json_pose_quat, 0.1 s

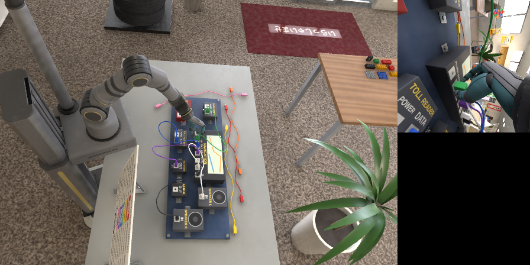R 450 -162 78, -24 -58 -78, 93 -36 -2, 11, tips 11 24 103, 12 58 105, 6 38 52. Base. Camera 88 -703 1184, 29 44 -85, 91 -40 11
{"arm": {"position": [0.450, -0.162, 0.078], "rotation": [0.182, 0.775, 0.538, -0.279], "gripper": 0.011, "thumb": [0.011, 0.024, 0.103], "index": [0.012, 0.058, 0.105], "middle": [0.006, 0.038, 0.052]}, "base": [0.000, 0.000, 0.000]}

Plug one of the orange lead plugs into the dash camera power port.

{"arm": {"position": [0.450, -0.160, 0.079], "gripper": 0.013, "thumb": [0.012, 0.022, 0.104], "middle": [0.006, 0.037, 0.057]}}
